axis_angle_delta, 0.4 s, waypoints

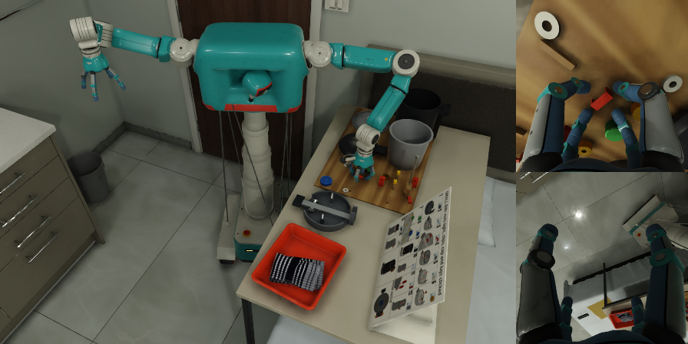R 320 -495 450, 0 0 -100, 0 100 0, 126, tips 0 -73 123, 72 0 123, 0 72 123, -72 0 123. L 281 462 25, 0 -1 -100, -43 -90 1, 41, tips 0 27 123, 28 0 123, 0 -27 123, -28 0 123. Base. Camera 1528 207 1239, -71 -10 -70, -10 99 -3

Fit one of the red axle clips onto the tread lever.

right position: 0.0 0.0 0.0; index: 0.0 0.0 0.0; ring: 0.0 0.0 0.0
left position: 0.0 0.0 0.0; rotation: 0.24 -0.90 0.36 0.1; gripper: 3.3; thumb: 0.0 -0.5 0.0; index: -0.4 0.0 0.0; middle: 0.0 0.4 0.0; ring: 0.4 0.0 0.0
base: 0.0 0.0 0.0
